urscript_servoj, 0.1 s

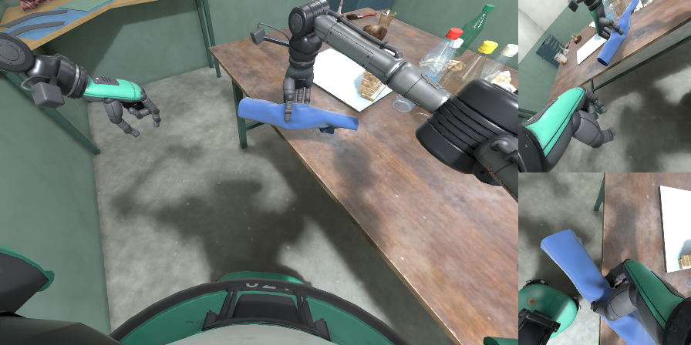R joints 80 14 -70 61 68 -96 44, 552 -47 153, -57 1 -82, 82 -2 -57, 28, tips 20 18 125, 19 63 127, 4 58 127, -13 55 122, -28 52 109. L joints 30 84 -25 114 99 -58 -23, 444 304 193, -1 0 -100, -70 72 0, 20, tips 15 -22 124, 16 -72 125, 6 -43 74, -10 -41 66, -21 -39 60. Torso joints 284. Base. Head 4 52. Camera 111 5 526, 55 4 -83, 6 -100 -1
servoj([1.4041, 0.2432, -1.2172, 1.0590, 1.1824, -1.6702, 0.7700]) # right
rq_move(182) # right
set_thumb([0.020, 0.018, 0.125]) # right
set_index([0.019, 0.063, 0.127]) # right
set_middle([0.004, 0.058, 0.127]) # right
set_ring([-0.013, 0.055, 0.122]) # right
set_little([-0.028, 0.052, 0.109]) # right
servoj([0.5248, 1.4631, -0.4369, 1.9905, 1.7285, -1.0165, -0.3989]) # left
rq_move(201) # left
set_thumb([0.015, -0.022, 0.124]) # left
set_index([0.016, -0.072, 0.125]) # left
set_middle([0.006, -0.043, 0.074]) # left
set_ring([-0.010, -0.041, 0.066]) # left
set_little([-0.021, -0.039, 0.060]) # left
set_torso([0.284])
set_base([0.000, 0.000, 0.0000])
set_head([0.0637, 0.9035])

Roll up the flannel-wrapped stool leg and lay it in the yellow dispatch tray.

servoj([1.4039, 0.2463, -1.2162, 1.0661, 1.1829, -1.6716, 0.7732]) # right
rq_move(221) # right
set_thumb([0.018, 0.053, 0.115]) # right
set_index([0.020, 0.041, 0.119]) # right
set_middle([0.005, 0.046, 0.121]) # right
set_ring([-0.012, 0.051, 0.120]) # right
servoj([0.5214, 1.4705, -0.4364, 1.9940, 1.7335, -1.0106, -0.4001]) # left
set_index([0.015, -0.071, 0.125]) # left
set_middle([0.006, -0.044, 0.074]) # left
set_little([-0.021, -0.039, 0.059]) # left
set_base([0.002, 0.001, 0.0017])
